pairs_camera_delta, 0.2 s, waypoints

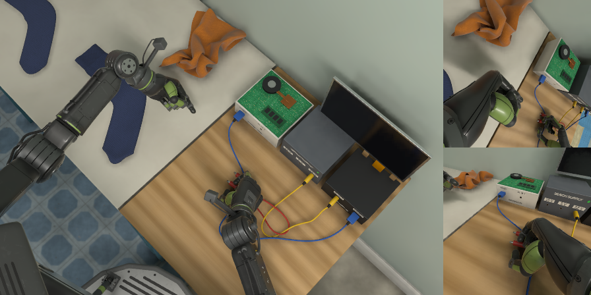R 24 105 1340, -38 -2 92, 66 -71 25, 9, tips 17 29 106, 18 63 105, 6 43 75, -10 40 66, -21 39 60. L -80 -98 1328, 67 73 12, -18 31 -93, 0, tips 21 -44 80, 18 -47 124, 6 -44 74, -10 -40 66, -22 -39 59. Base. Camera 1294, 0 -36 -93

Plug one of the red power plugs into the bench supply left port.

R: position x=-2 y=+10 z=+6 rotation rx=-1.2 ry=-0.1 rz=+0.3 grip=+4 thumb thumb_x=+0 thumb_y=-1 thumb_z=+0 index index_x=-3 index_y=+7 index_z=+7 middle middle_x=+0 middle_y=+0 middle_z=+0 ring ring_x=+0 ring_y=+0 ring_z=+0 little little_x=+0 little_y=+0 little_z=-1 | L: position x=+0 y=+0 z=+0 rotation rx=+0.0 ry=-0.1 rz=+0.0 thumb thumb_x=+0 thumb_y=+0 thumb_z=+0 index index_x=-1 index_y=-2 index_z=+1 middle middle_x=+0 middle_y=+0 middle_z=+0 ring ring_x=+0 ring_y=+0 ring_z=+0 little little_x=+1 little_y=+0 little_z=+0 | base forward=+0 left=+0 turn_left=+0.0
